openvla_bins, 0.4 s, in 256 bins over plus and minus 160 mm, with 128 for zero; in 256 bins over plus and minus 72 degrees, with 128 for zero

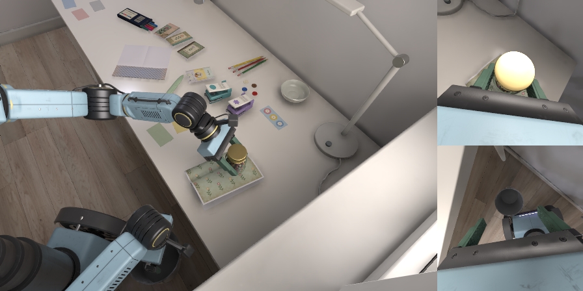R -154 280 722, -4 53 85, -18 83 -53, 110. L 55 47 745, 61 65 45, -44 75 -49, 61. Camera 758, 4 -53 -85

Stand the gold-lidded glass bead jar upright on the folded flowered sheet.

128 128 128 128 128 128 255 113 161 158 128 132 135 111
